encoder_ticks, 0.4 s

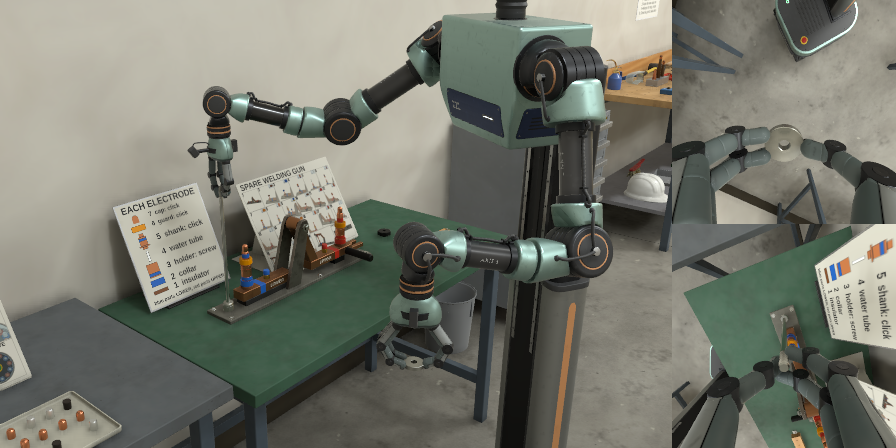R joints 44 21 61 15 -107 66, 607 -415 358, 0 0 -100, 24 -97 0, 0, tips 0 -7 144, 12 9 147, -12 -3 142. L joints -1 21 105 21 -103 -25, 411 333 236, 0 0 -100, -86 51 0, 28, tips 0 25 130, 12 -21 131, -12 -20 131. Torso joints 935. Base. Camera 907 1332 940, -31 -88 -36, -94 33 -1
2554,2285,2738,2224,835,2798,0,0,-7,144,12,9,147,-12,-3,142,2040,2284,3246,2289,871,1758,28,0,25,130,12,-21,131,-12,-20,131,935,0,0,2048

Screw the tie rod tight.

2555,2277,2742,2217,834,3413,0,0,19,128,12,-18,132,-12,-15,135,2040,2284,3246,2288,871,1758,13,0,9,122,12,-8,124,-12,-7,125,935,0,0,2048
